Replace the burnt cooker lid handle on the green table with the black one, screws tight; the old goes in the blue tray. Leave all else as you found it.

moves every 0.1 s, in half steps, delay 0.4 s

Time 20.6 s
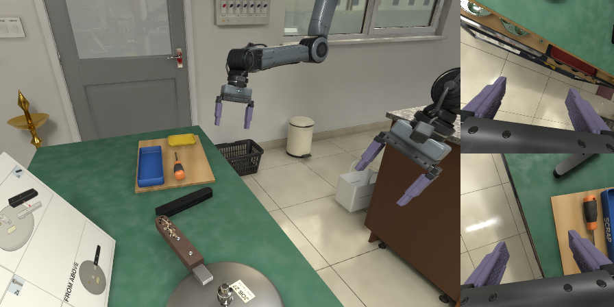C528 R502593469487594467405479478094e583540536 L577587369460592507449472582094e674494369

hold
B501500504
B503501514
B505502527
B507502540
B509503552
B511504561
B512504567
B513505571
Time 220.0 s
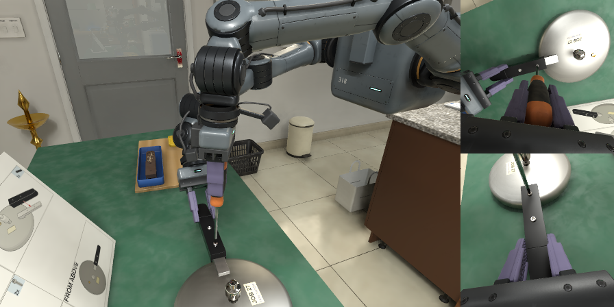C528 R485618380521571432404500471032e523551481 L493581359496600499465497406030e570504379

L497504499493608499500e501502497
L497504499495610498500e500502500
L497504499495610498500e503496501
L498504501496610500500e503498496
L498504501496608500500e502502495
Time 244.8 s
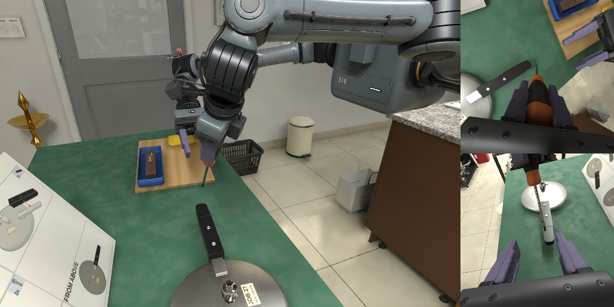C528 R481585414528551419406499466057e507551531 L489574383479584550534459584030e580515361

L492538555555474481500
L493538553552478483500
L493534548547482483500
L496526536536488487500
L497518521522494491500
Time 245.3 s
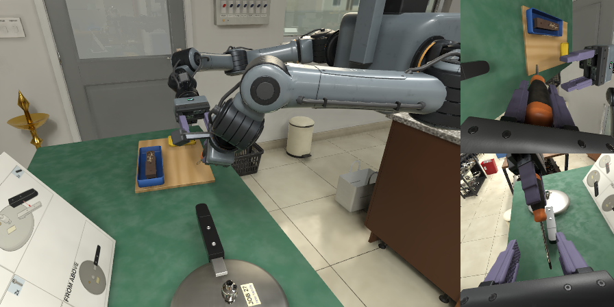C528 R481581419531547417406500465057e507552537 L487583400470555578502419558030e585540352

L498508510512496496500
hold
L500502500500500500500
hold
hold
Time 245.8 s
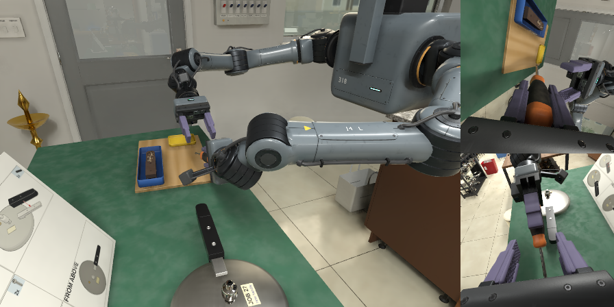C528 R481581419531547417406501465057e507552536 L486589408466535588487406532030e587555353

R504504494
R506508486
R511516472
R514522462499498503500
R518524455
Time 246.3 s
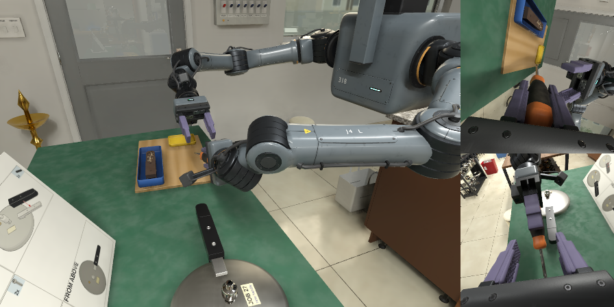C528 R481581419531547417406501465057e507552536 L486589408466535588487406532030e587555353

R515522459
R512518470
R508512480
R504506491
R501502497
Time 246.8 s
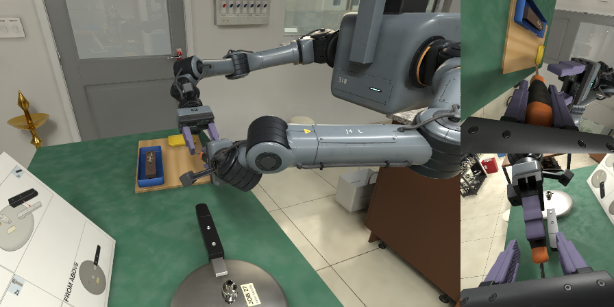C528 R485587409531547417407499464057e507554528 L486589408466535588487406532030e587555353

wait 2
R500500500500500500460
R500500500500500500460
R500500500500500500460
hold
R500500500500500500460
R500500500500500500468
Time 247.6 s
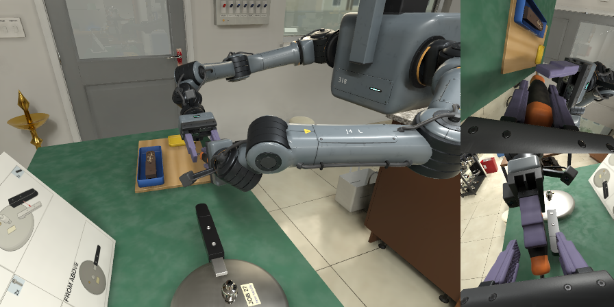C528 R486589406531547417407499464057e508555526 L486589408466535588487406532030e587555353

hold
hold
L500498500500500500524
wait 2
L500500500
hold
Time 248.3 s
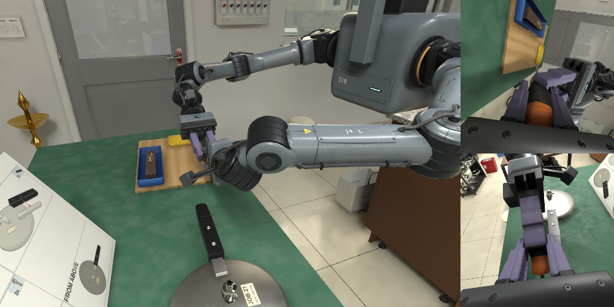C528 R486589406531547417407499464031e508555526 L486589408466535588487406532030e587555353

hold
L502498495
L504494487
L512488470
L519482453
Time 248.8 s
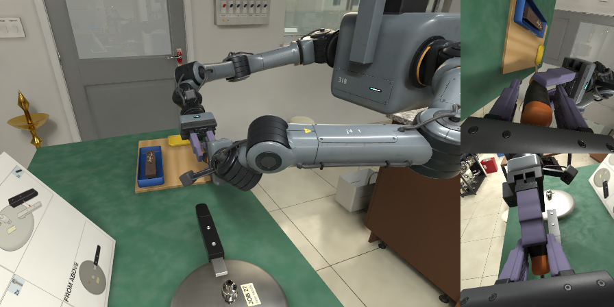C528 R486589406531547417407499464031e508555526 L486589408466535588487406532054e587555353

L523474439
L527466433
R496502504 L527462433
R490508516503502501500 L523458439
R478518536507504501500 L518460451
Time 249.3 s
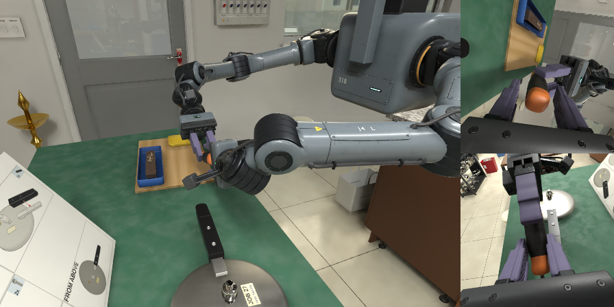C528 R486589406531547417407499464031e508555526 L489585398466535587487406532054e590551350

R463528556511504504500 L513470467
R451536576513504504500 L508482480
R444544589515506504500
R439546593516508505500 L500498500
R442548594517508507500
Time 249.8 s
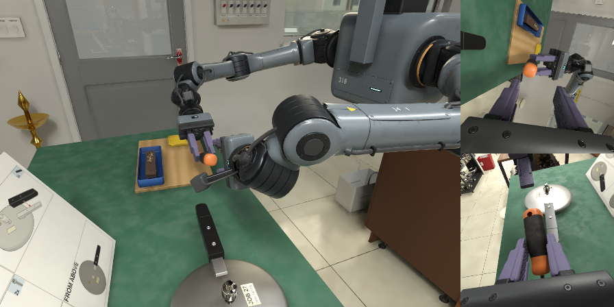C528 R481593414529551419406500467031e507554531 L495575382466535587487406532054e594542346

R443546591516506505500
R445544586516506505500
R452536573513506504500
R463526556509504504500
R479516533506504504500
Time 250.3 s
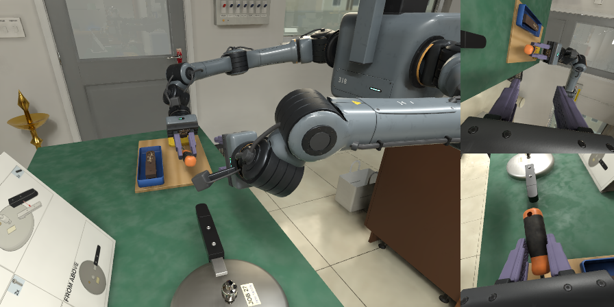C528 R466605439521564426404500473031e507551541 L496574382466535588487406532054e594541346

R489508514
R497504504
hold
hold
hold
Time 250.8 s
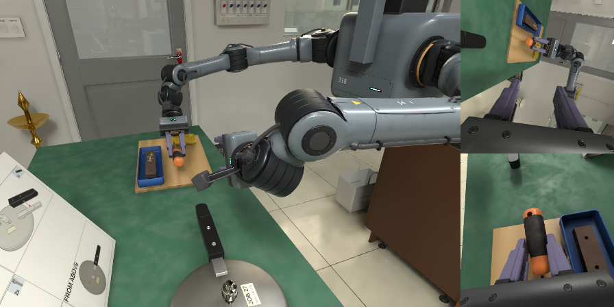C528 R457612452516570431403499477031e508549544 L496574382466535588487406532054e594541346

R500506500
R500514500
R501528502
R501538502
R500540500502500499500
R500536500
R500526500
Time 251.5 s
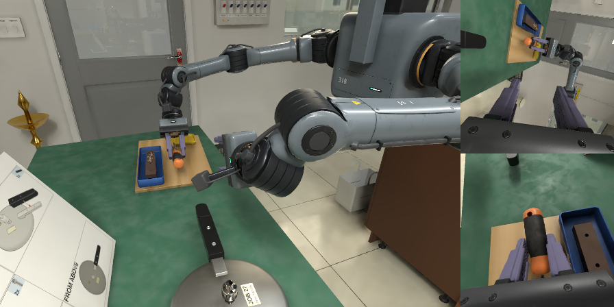C528 R457614453516570431403499477031e508551543 L496574382466535588487406532054e594541346

R500516500
hold
R498504501500500500512
hold
hold
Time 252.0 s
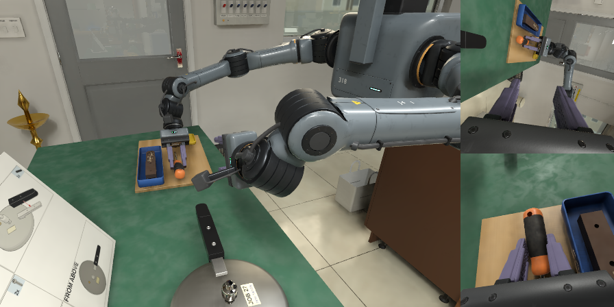C528 R457624453516571431403499476031e508554540 L496574382466535588487406532054e594541346

R498504501501500502500
hold
hold
hold
hold
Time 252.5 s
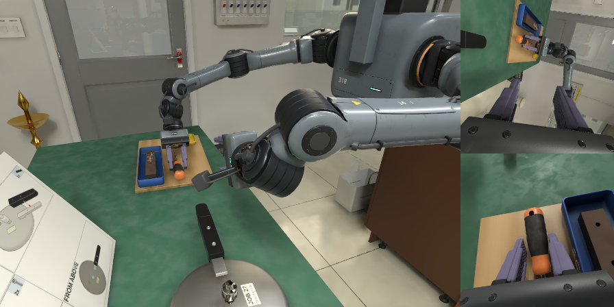C528 R457624453516571431403500477043e508554540 L496574382466535588487406532054e594541346

R500492500
R499480503
R497462508
R495446516
R492432529
R491422540
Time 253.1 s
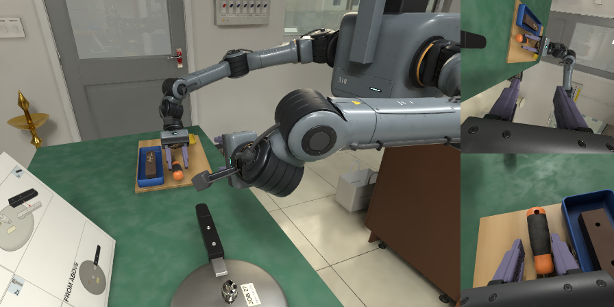C528 R457623453516571431403499476043e508553541 L496574382466535588487406532054e594541346

R488420548
R487424551
R490436543
R491452531
R496474518
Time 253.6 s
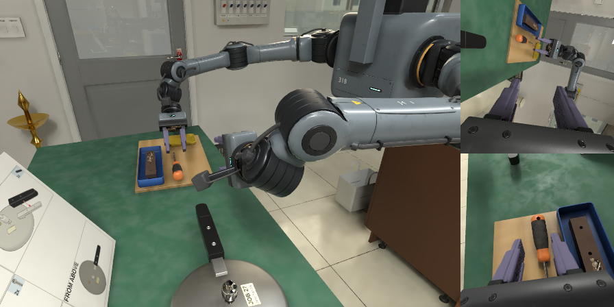C528 R455605460516571431403499477043e508544549 L496574382466535588487406532054e594541346

R499488507
hold
hold
R500500500
hold
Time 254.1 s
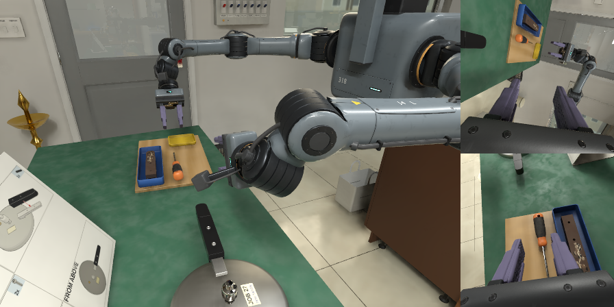C528 R453592469516571431403499476043e509538553 L496574382466535588487406532054e594541346

hold
hold
hold
hold
hold
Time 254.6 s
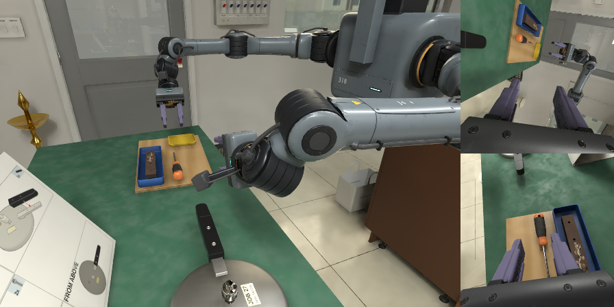C528 R453592470516571431403499476043e509538553 L496574382466535588487406532054e594541346

hold
hold
hold
hold
hold
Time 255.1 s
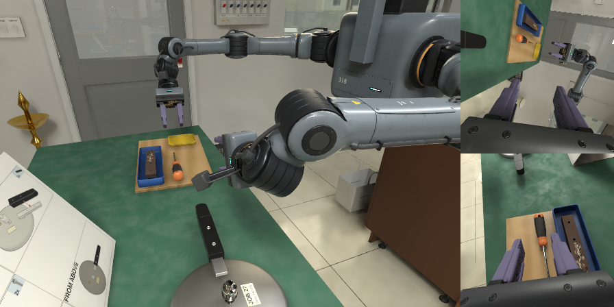C528 R453592470516571431403499476043e509538553 L496574382466535588487406532054e594541346

done
